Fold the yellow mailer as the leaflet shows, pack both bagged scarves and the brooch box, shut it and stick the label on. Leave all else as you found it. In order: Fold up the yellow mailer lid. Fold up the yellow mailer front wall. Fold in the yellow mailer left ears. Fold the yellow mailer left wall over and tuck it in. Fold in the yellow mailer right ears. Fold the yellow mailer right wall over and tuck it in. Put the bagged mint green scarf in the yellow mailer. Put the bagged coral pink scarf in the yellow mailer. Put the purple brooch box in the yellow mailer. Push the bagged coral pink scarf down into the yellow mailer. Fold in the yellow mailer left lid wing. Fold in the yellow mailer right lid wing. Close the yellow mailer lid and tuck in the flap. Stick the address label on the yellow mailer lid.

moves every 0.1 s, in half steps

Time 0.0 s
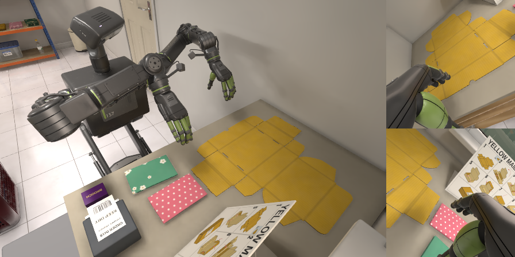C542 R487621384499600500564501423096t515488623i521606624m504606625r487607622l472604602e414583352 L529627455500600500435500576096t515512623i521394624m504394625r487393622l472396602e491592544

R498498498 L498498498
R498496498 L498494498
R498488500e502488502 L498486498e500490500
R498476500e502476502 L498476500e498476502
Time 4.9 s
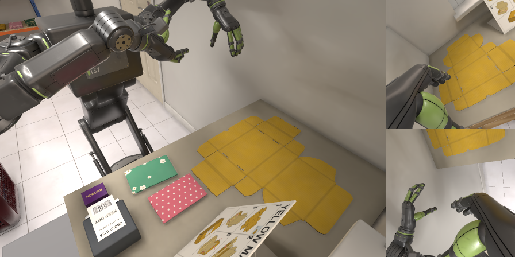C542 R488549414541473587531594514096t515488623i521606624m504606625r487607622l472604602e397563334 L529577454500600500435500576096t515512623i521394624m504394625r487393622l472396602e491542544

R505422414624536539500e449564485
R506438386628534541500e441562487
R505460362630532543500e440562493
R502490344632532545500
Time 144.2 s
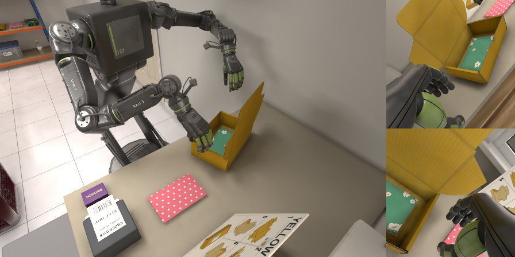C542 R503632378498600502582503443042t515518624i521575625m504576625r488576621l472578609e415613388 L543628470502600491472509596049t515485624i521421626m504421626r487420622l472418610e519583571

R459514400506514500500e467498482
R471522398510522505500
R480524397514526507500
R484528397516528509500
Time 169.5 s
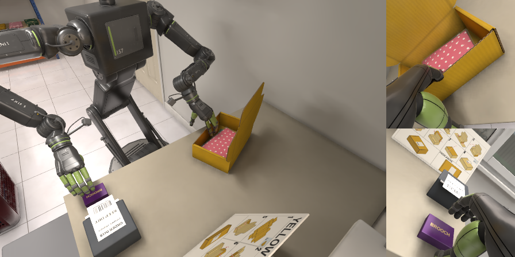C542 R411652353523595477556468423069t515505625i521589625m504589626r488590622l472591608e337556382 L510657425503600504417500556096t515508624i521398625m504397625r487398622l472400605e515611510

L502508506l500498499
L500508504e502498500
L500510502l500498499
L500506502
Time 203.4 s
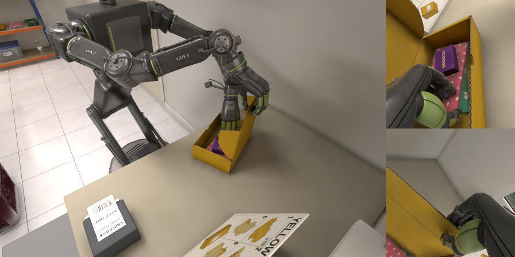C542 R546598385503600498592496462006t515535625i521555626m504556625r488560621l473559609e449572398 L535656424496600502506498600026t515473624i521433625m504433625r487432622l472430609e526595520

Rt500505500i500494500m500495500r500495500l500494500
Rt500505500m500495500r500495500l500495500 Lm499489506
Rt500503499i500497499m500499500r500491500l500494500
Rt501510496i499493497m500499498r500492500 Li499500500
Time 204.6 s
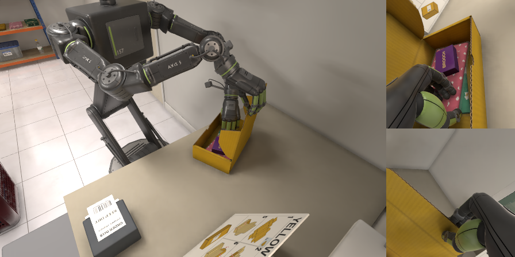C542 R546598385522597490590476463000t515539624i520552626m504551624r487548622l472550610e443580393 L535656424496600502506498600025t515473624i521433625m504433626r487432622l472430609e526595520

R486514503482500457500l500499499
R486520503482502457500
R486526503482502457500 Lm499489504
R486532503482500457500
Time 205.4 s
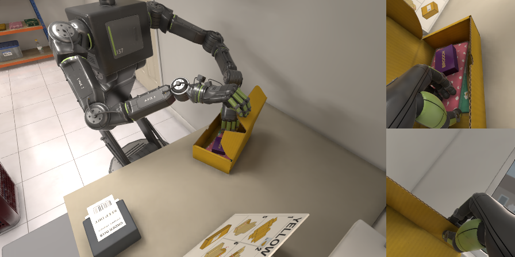C542 R542602387576556468552417479000t515540624i520553626m504552624r487550622l472550609e421614393 L535656424496600502506498600026t515473624i521433625m504432625r487432622l472430609e526595520

R498544498488500463500
R498538498491502475500
R500530498495502484500
R500520496497500486500
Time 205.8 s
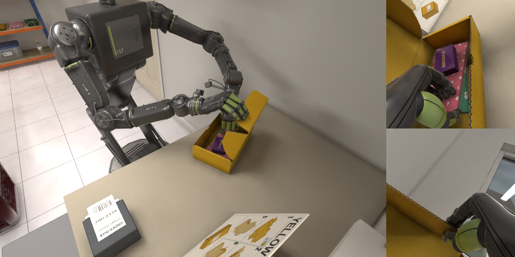C542 R541606387585538464535408486000t515539624i521552626m505551624r487550622l473549609e419628408 L535656424496600502506498600026t515473624i521433625m504432625r487432622l472430609e526595520

R500524496497500488500 Lm499491505
R500528494499502490500e505520552
R500528496499502490500e497506514
R500524498495500484500i499488496m500495499e490488465
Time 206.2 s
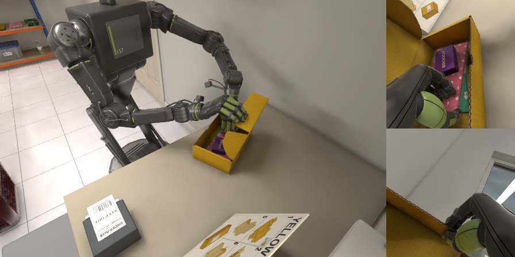C542 R541608388588528462526404490000t515539624i521552626m505551624r487550622l473549609e419632418 L535656424496600502506498600026t515473624i521433625m504432625r487432622l472430609e526595520

R500530498491500473500e492472433 Lm500492504
R498526498491498475500e499472446
R500520498497496488500 Lm500492504
R502512496 Lm500492505
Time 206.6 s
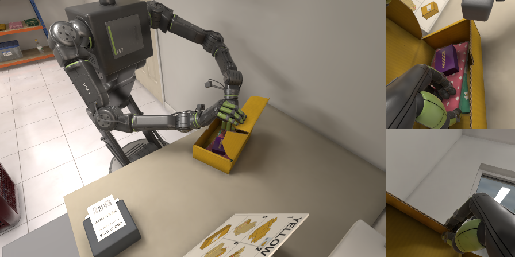C542 R541610388592513462512401496000t514538624i520551626m505551624r487550622l472549609e419628408 L535656424496600502506498600025t515473624i521433625m504433625r487432622l472430609e526595520

R502510496502500502500
hold
hold
R500492502509506513500t501510497i500495498m500498499r501497499 L500518508504500502500t500512500i500488500m500482503r500489500l500488500
R496474506513510523500t499500500i500501500m500499500r500499500 L502510506502500500500t500517500i500483500m500473502l500484500
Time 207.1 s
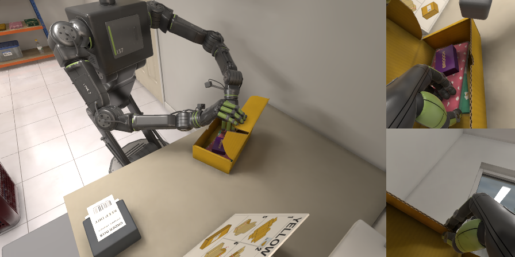C542 R541609388590517460516401493000t514537624i520551626m505551624r487550622l472549609e418629411 L535656424496600502506498600029t515475624i521431625m504433625r487430622l472428609e526595520

R492472504513508523500t500498500i500503501m500502500r500502500l500502500e507536589 L502508504500500500500t500515500m500471502r500488500l501486500
R490478505509504519500t500497499i500507501m500505500r500503499l499504500e510520567 L500506502i500492500m499472501r500491500
R488474505505502510500t501491499i500515499m500508500r500517501l499515501 Lm499476499l500498500
R488472503504502508500t501479500i500525499m500523501r500523499l500527500e497496484
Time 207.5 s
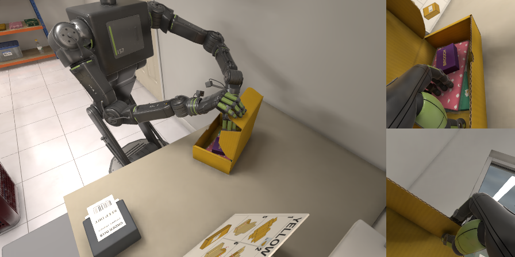C542 R539604389586531459528405486008t514533624i520556627m505555624r487556622l471554609e420634424 L536656425497600500506500600061t515490624i521416625m504411626r487416622l473414609e526595521

R488478501505502512500t501474500i500529498m500527501r501525500l501532500e492490458 Lt500501500
R490478505507500512500t500483500r501515499l501518500e493484448 Lm500495500
R487476509507500514500t500492500i501510500m499512500r500512500l501508500e493474438
R479464511511500523500i501502500l500504500e497456416 Lm500501501
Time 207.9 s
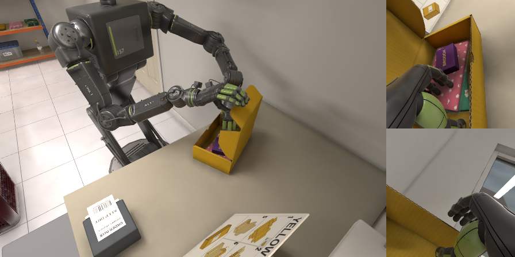C542 R537599390582541460537409482058t515510624i520584625m505582625r488581622l472583610e418631413 L536656424497600500506500600068t515491624i521415625m503400625r487415622l472413609e526595521

R471456510514498529500e499446410 L496498504m500503501
R466474490511488523500e479452415 L490472507506496502500m501506501
R464494462505476510500 L485438511508492502500m501510501
R460508434502464502500 L483416515506492500500m501512500
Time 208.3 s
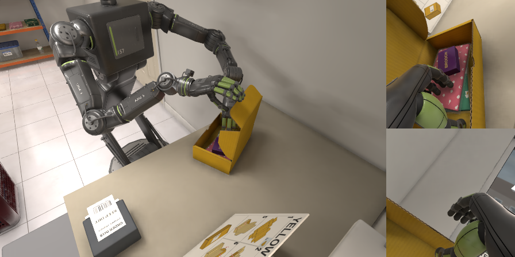C542 R530595388577556470552417480060t515509625i521584625m504585625r487585622l472587610e412621394 L534650426495600503503497600065t515491624i521415625m504406626r487415622l472413609e527592522

R456514418500456496500 L481420521504490502500m500509500
R461518416500458494500 L480438537504486502500m500506500
R474520426500464496500 L481458557502482502500
R503528448500474500500 L490468580494478500500
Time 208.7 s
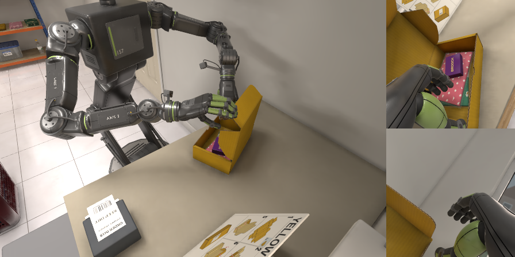C542 R523599372584554494554416497060t515509625i521584625m504585625r487585622l472587610e395604376 L530636433495600504492495600061t515491624i521415625m504415626r487415622l472413609e530586532

R528538467502482504500 L503472592486478499500e492484610
R545544480500488506500 L525476595474484497500e479482625
R547540485500492506500 L547480589462492494500
R528524494 L558480573456494492500
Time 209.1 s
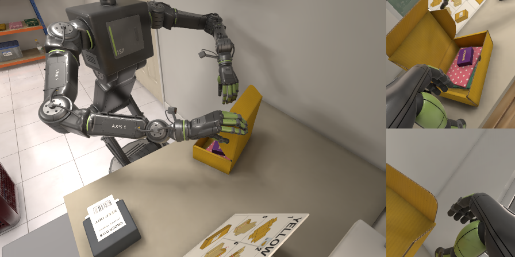C542 R531609366582557503557418502060t515509625i521584625m504585625r487585622l472587610e404594373 L536631452498599485480515597060t515491624i521415625m504416626r487415622l472413609e525582559

R508508498500498502500 L561476555456492490500
L563466523457490486500
L565458491457486484500
L564452463457484482500
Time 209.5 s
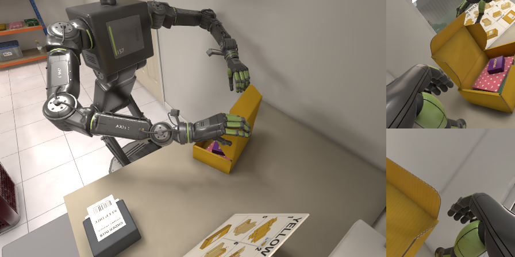C542 R532610366582558504558418503060t515509625i521584625m504585625r487585622l472587610e406593373 L551624457510588453477548585060t515491624i521415625m504416626r487415622l472413609e519581572

L563450447457482482500
L561448443457482482500
L559452447459484484500
L547462442467486486500
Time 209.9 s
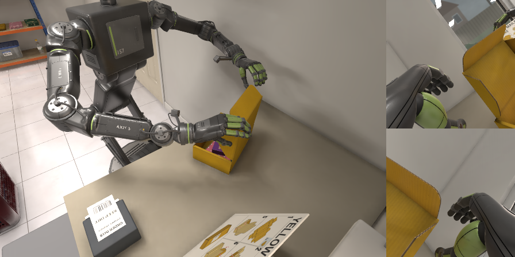C542 R533610366582558504558418503060t515509625i521584625m504585625r487585622l472587610e406593373 L565613445527567431475574562060t515491624i521415625m504416626r487415622l472413609e518597563

L530472432477488489500
L510484424488492493500
L498492430496498498500
L494496458
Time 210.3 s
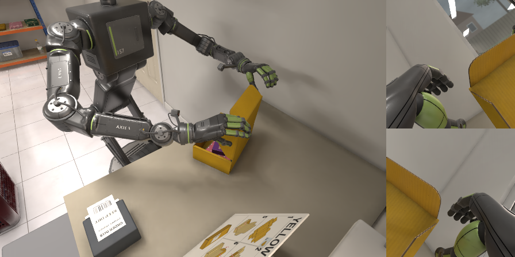C542 R533610366582558504558418503060t515509625i521584625m504585625r487585622l472587610e406593373 L570609429534558426476582552060t515491624i521415625m504416626r487415622l472413609e517610546

L495498486
hold
hold
hold
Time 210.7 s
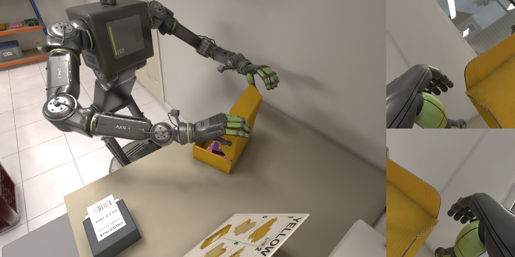C542 R532610366582558504558418503060t515509625i521584625m504585625r487585622l472587610e406593373 L569609427534558426476582552060t515491624i521415625m504416626r487415622l472413609e517611544

hold
hold
R496496502 L496496500
R496496502 L496496500
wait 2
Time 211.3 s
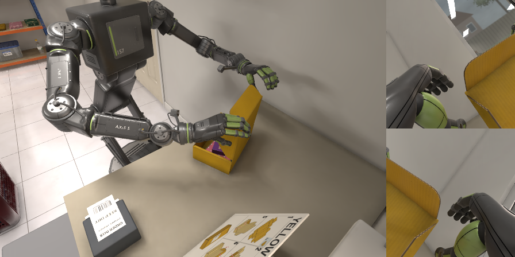C542 R532610366582558504558418503060t515509625i521584625m504585625r487585622l472587610e406593373 L569609427534558426476582552060t515491624i521415625m504416626r487415622l472413609e517611544

R497504518 L482506493498500500500
R496512534500500498500 L467514484
R496514542500498498500 L459516482
R492512540500496498500 L461514486498500498500
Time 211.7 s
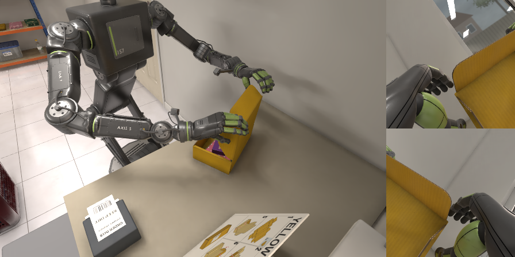C542 R532612372582557504557418503060t515509625i521584625m504585625r487585622l472587610e405598375 L564612424534557425476582552060t515491624i521415625m504416626r487415622l472413609e512617541

R480510535500494494500 L460512500494506498500
R466510528501490490500 L459510516492510498500
R459510526501488490500 L459510526490512495500
R459512524501486490500 L461512526490514495500
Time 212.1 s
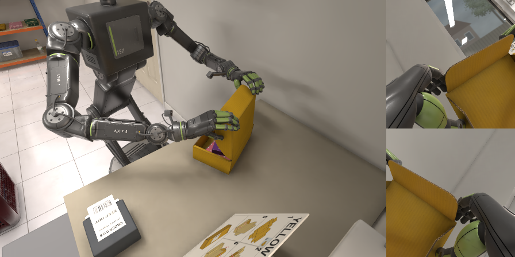C542 R526615378585552510552415506060t514509624i521585625m504585625r487585622l472587610e399603376 L555614426531552420481585548061t515491624i521415625m504416626r487415622l472413609e509619546

R461516522503484490500 L463514524490516497500i501501500
R463520520503482490500t501500500 L465518522490516497500t501500500
R465524520503480490500 L465522522490518497500i501502500
R465526520503480490500 L467526522490520497500i500502500
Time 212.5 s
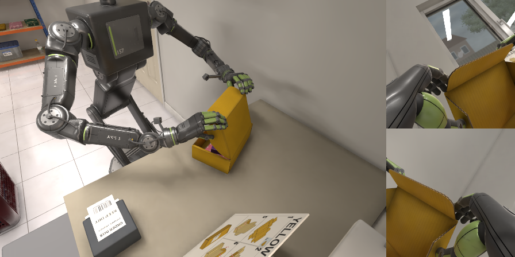C542 R518618383587545522544411511061t515509624i521586625m504585625r487585622l472587610e394605376 L547618431522545413489589543061t515491624i521414625m504416626r487415622l472413609e512613554

R465528520502486494500i500497500 L467528522494516500500
R467530520500494498500 L467528522498508500500i500503500
R467532520i500496501 L467530520
R471532518i500495501 L469530516
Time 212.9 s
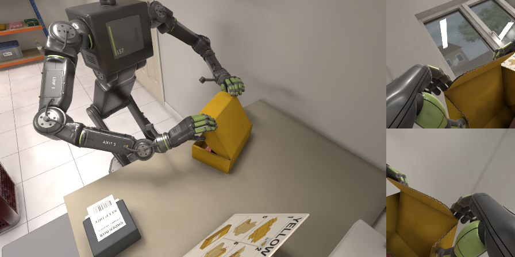C542 R510624388586542528540409513062t515509624i521587625m504585625r487585622l472587610e389608378 L540624436515542410493591541061t515491624i522414625m504415626r487415622l472413609e511612559

R483520511i500494500 L481518509i499504500
Rt500501500i500499500r500496500l500497500
Rt500506500i500498500m500498500l500496500 L500500500
R502502500t500508500
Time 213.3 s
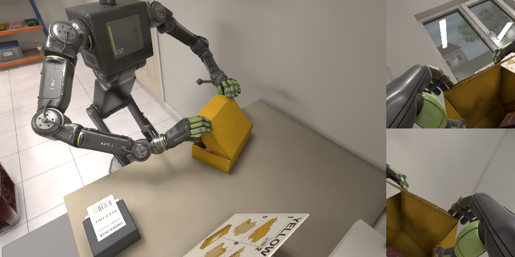C542 R508627389586542528540409513060t515510624i521587626m504584625r487582622l472584610e387610378 L537627437515542410493591541060t515491624i521416625m504415626r487415622l472413609e509614560

R498498498 Lt500503500i500499500m500497499r500497500l500497500
R487488489500500502500
R477476481500502504500t501505500i500494500m500496500r500497500l500497500 Li500498500m500498500
R480470495499510514500t500495500i500496500m500499500r500501500l500502500
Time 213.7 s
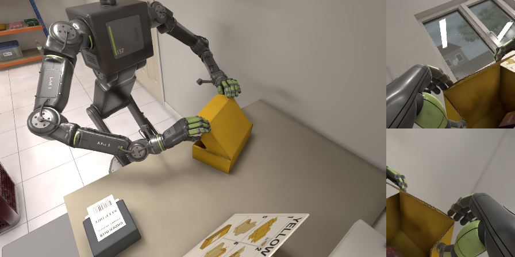C542 R506625387586543527541410513051t515517624i521584626m504582626r487580622l472582610e384607377 L538627437515542411493591541066t515493624i521413625m504413625r487413622l472410609e509614560

R493470518499518524500
R502476528497520524500t500494500
R503488518497512514500
hold
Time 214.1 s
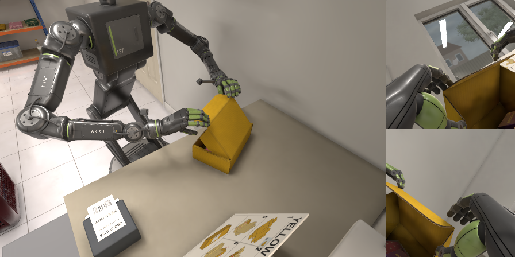C542 R505621391581556517556417508055t515512625i521582626m504582626r487582622l472585610e379605376 L538627437515542411493591541066t515494624i521412625m504412626r487413622l472411609e509614560

hold
R501488516499510514500 L498496498
R506478534498520528500 L496496496
R509474547498528536500 L496496496
